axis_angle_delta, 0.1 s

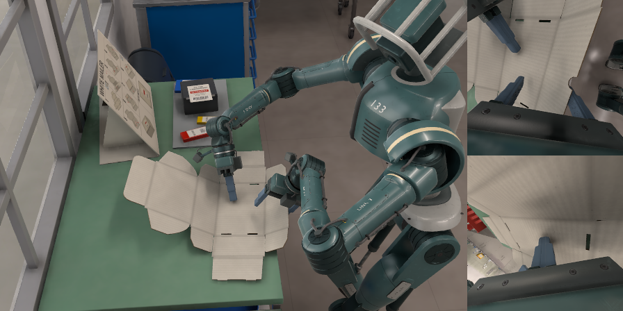R 483 -25 867, -15 60 -78, -12 -80 -59, 0. L 374 47 889, 43 -25 -87, -89 5 -46, 82. Base. Camera 500 1214 2044, -1 -77 -64, -100 5 -3

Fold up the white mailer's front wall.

right position: -0.3 0.0 -1.2; rotation: -0.73 0.67 0.08 1.4
left position: 1.7 0.0 2.1; rotation: -0.60 0.75 -0.27 7.2; gripper: 7.2
base: 0.0 0.0 0.0
